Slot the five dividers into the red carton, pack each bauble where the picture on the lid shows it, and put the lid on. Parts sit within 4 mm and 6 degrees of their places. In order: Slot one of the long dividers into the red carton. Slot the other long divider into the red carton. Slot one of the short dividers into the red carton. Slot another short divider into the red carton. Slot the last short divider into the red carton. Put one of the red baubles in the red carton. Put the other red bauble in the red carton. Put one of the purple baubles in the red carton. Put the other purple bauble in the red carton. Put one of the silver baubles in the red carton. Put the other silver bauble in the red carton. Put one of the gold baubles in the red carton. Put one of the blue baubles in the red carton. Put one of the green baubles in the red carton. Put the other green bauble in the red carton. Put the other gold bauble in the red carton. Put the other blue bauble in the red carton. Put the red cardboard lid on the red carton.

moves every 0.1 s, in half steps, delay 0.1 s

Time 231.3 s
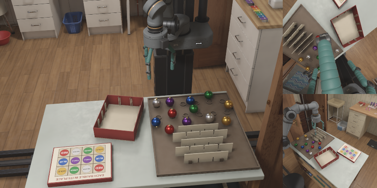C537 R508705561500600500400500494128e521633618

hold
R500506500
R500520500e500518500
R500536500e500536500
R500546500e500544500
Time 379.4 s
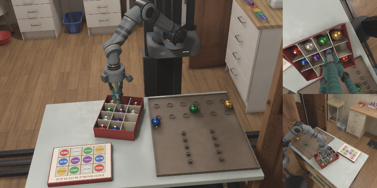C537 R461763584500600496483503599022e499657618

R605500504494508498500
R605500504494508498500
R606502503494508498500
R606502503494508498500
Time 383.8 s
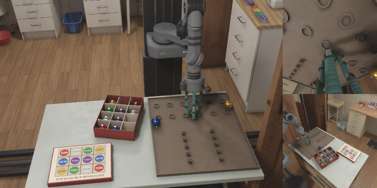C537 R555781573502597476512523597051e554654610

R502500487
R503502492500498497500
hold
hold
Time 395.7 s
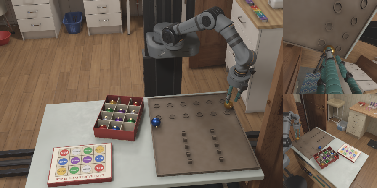C537 R604769587495597524405488529044e576666606

hold
hold
R500502503495506504500
R502504507484514511500
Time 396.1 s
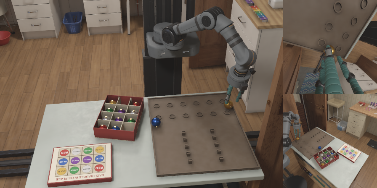C537 R604770587495597523405488530051e576666606

R506506509476518515500
R507506510472518517500
R504506511471518515500
R504508508471518515500
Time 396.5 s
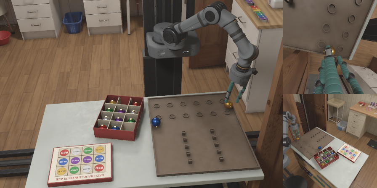C537 R605771589486599508412484544051e580663613

R500516507476518515500
R496532505483512512500
R493542502490506507500
R490544500
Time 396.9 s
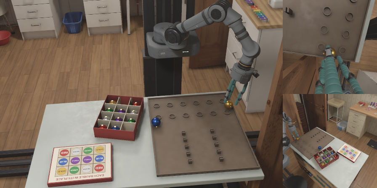C537 R605777590477597494419484556051e588664619

R485534496503502500500
R480516493511502498500
R477504490518502496500
R468502489522504497500
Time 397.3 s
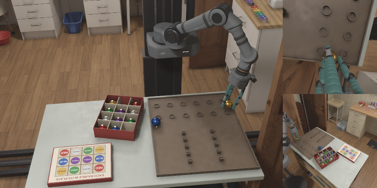C537 R602781589477597498419482556051e587667616

R465502496525504494500
R476502509522502487500
R485500523518502486500
R489500532514502485500
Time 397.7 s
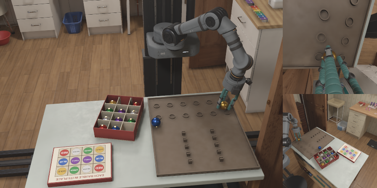C537 R596782590484598515419479554051e580668609

R494500528511502486500
R495498524508502489500
R495498519507502490500
R499500514505502494500
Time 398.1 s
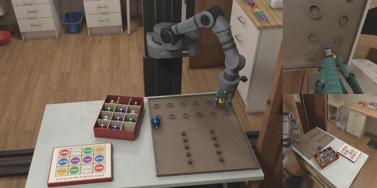C537 R595782595493597522418482554051e574665608

R500500507504500495500
R500500503501500498500
hold
hold
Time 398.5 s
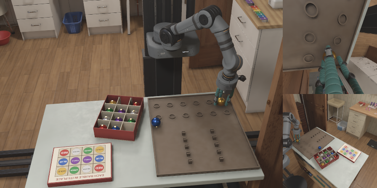C537 R594782597496597524417484554051e572664607

hold
R500500500500500500507
hold
hold
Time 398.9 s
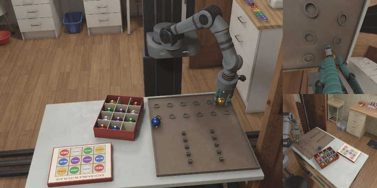C537 R594782597496597524417484554055e573664607

hold
R500494497502500501500
R500480493506500502500
R502468487508500503500
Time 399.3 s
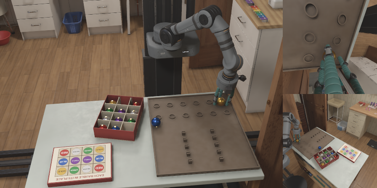C537 R594781597496597525418483554058e572664607

R502466484508500503500
R502472487505500504500
R500486493503500502500
hold
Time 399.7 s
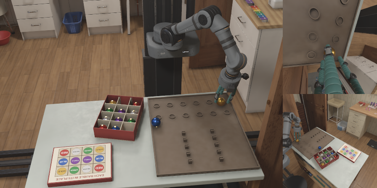C537 R595774594494596529418479553058e572664606

hold
hold
R501474496
R498452496497500500500
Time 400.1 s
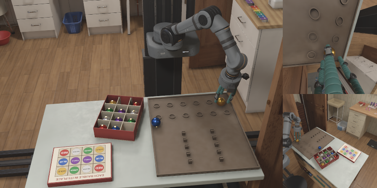C537 R595774594493595530418478553058e572664606

R480462530491500498500
R460484570487500498500
R448494591482500497500
R446498594481500495500
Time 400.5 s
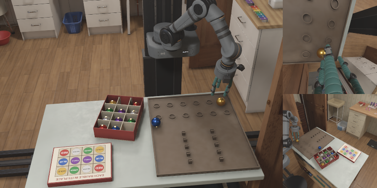C537 R589767602495597522418484554058e566655614

R446500594482500497500
R447500593484500498500e454462573
R451500584487500498500e454472563
R456500572488500499500e454482553
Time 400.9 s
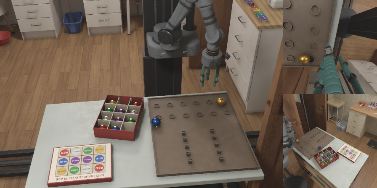C537 R577767624499600506417496556058e554642634

R466500557491500498500e459492541
R475500546493498500500e465500533
R485500526e477502517
hold
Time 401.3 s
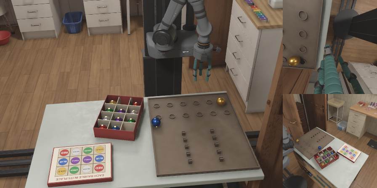C537 R572767634500600499417500556058e547640641

hold
hold
hold
hold
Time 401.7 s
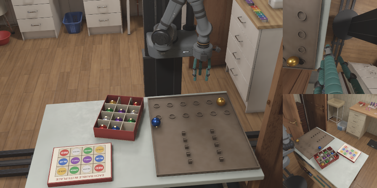C537 R572767634500600500417500556058e546641642

R512502481502504501500
R526504459504508505500
R539504442504510511500e538524463
R548506431506510512500
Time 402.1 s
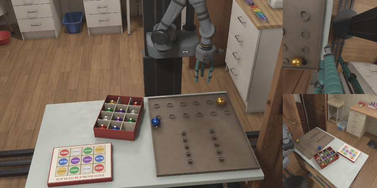C537 R575767628497600502419496559058e549642639

R549506422504510511500
R552506419503512512500
R552506422503512512500
R550506425504512511500
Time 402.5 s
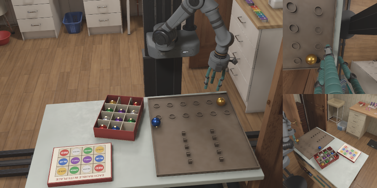C537 R586768612488599508425486565058e561650628

R544504433503510510500
R539504442501508508500
R532504454500506507500
R525504464501506506500
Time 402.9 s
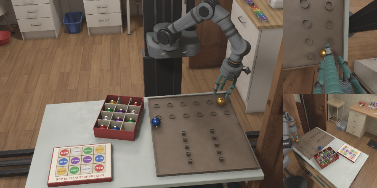C537 R595769598481597512432478570058e572659618

R514502478
hold
hold
hold
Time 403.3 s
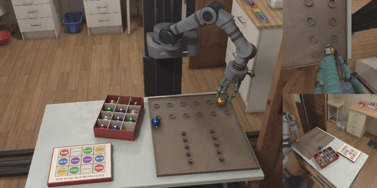C537 R597770594479597513434476571058e576663614

R494508498510502490500
R489516494519502482500
R486520495516502482500
R490522500510502490500
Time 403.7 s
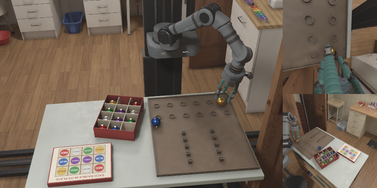C537 R595772594489597522432476569058e571664610

R498514503505502496500
hold
hold
hold
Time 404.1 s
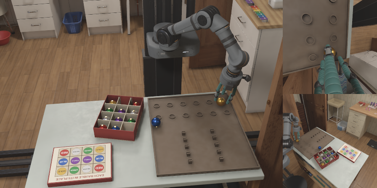C537 R595774594490596525432475569058e571666608

R500500500498500499460
R500500500500500500460
R500500500500500500460
R500500500500500500460
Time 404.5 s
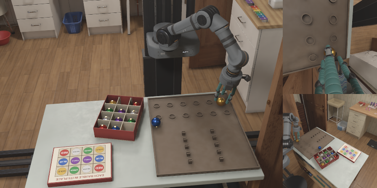C537 R595774594490597524432476569047e570665608

R500500500500500500461
R500500500
hold
hold
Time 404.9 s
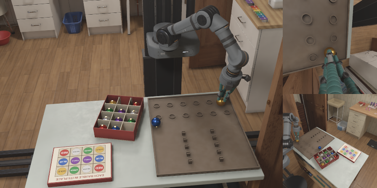C537 R595774594490597524432476569011e570665608

hold
hold
R500496500498500499500
R500474500494500498500
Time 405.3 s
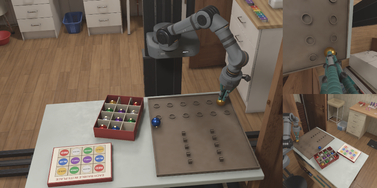C537 R595774594491597524432476569009e570665608

R497450498488500496500
R483430492485500493500
R464426485483500492500
R436442472488500496500
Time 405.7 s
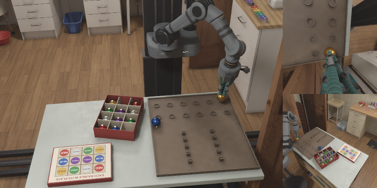C537 R593763593495599515431485571009e565657614

R414462465494500498500
R403476462
R402482461500500500500
R402490461497500500500
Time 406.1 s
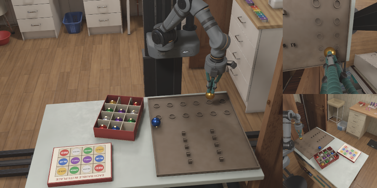C537 R575755585497599510431491572009e549649617

R401498462
R399500461497500500500
R400502459
R400504459498500499500
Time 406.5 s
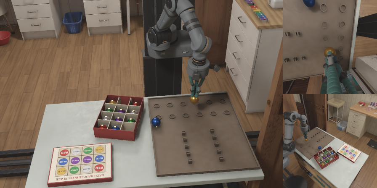C537 R553754577497600508431492572009e535647615

R402504461496500499500
R399502461
R399500461497500500500
R402502461497500500500
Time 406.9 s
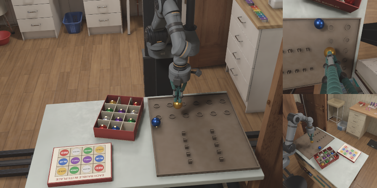C537 R531754569498600506431494572009e523648612

R402504461496500499500
R402502461
R399502461496500499500
R400502459e438526483
